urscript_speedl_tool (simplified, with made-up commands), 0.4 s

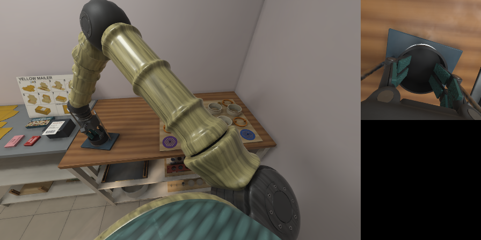R -511 622 525, -1 100 0, -99 -1 13, 67. Base. Head -44 43. Camera 677, 0 68 73, 100 0 0

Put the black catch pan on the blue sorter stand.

speedl(in_tool([0.001, 0.000, 0.000, 0.00, 0.00, 0.00]), a=5)
rq_move(137)
set_base([0.000, 0.000, 0.000])
set_head([0.00, 0.00])
